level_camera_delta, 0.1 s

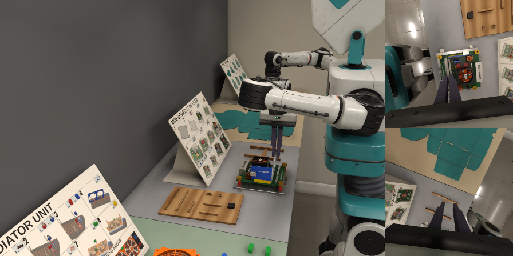R 342 554 1588, 0 100 0, 100 0 -9, 26. L 298 595 1261, -1 100 -2, -95 -1 31, 5. Base. Camera 722, -1 36 93, 100 3 0

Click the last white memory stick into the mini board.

R500500500500500500499 L512527506502501499495 B500500500
